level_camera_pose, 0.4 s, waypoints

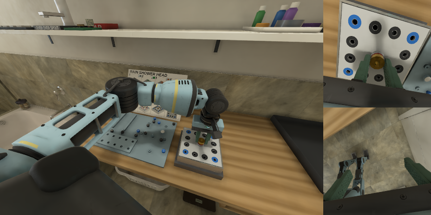R 447 202 -102, 0 100 0, 85 0 -53, 110. L 180 417 326, 0 100 0, -96 0 27, 29. Base. Head 32 36. Camera 518, 0 59 81, 100 0 0
R612550225500600500585500447110 L545604331500600500404500527029 B500500500 E500500

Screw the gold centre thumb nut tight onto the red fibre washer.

L545604331500600500443500582022
